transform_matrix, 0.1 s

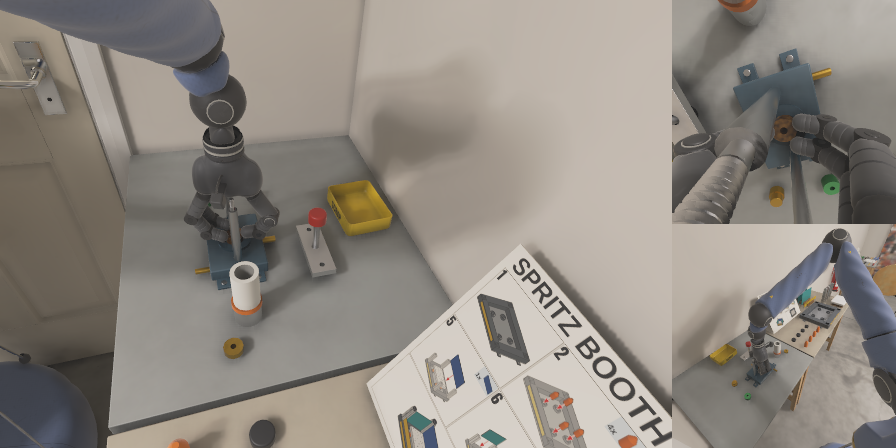R 541 -517 40, 0 -1 -100, -50 87 -1, 19, tips 0 -23 159, 15 19 160, -15 19 160. Base. Camera 168 -924 578, 65 35 -68, 54 -84 8
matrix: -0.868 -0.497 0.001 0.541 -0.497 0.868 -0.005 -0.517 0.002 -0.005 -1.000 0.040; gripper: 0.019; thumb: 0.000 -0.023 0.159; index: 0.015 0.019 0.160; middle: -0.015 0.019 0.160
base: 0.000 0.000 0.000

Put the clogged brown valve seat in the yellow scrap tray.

matrix: -0.868 -0.497 0.001 0.540 -0.497 0.868 -0.005 -0.517 0.002 -0.005 -1.000 0.053; gripper: 0.004; thumb: 0.000 -0.018 0.157; index: 0.015 0.014 0.158; middle: -0.015 0.014 0.158
